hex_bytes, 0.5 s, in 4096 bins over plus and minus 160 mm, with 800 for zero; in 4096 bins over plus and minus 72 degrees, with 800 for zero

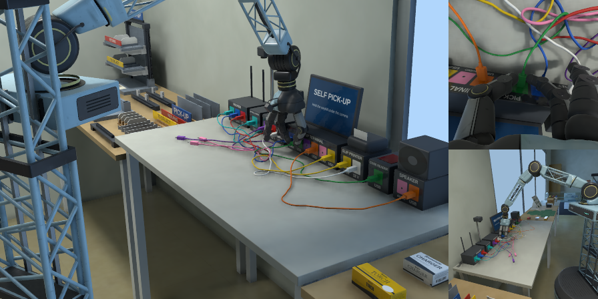R 203 648 1929, 9 100 3, -60 3 80, 15, tips 0 -22 175, 30 95 176, 0 16 178, -30 95 176. Base. Camera 705, -1 33 94, 100 4 0

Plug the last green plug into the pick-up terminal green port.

89B8106E17FD8007E5E388007EF7FD8008157FB8008177FB8008127F9800800800
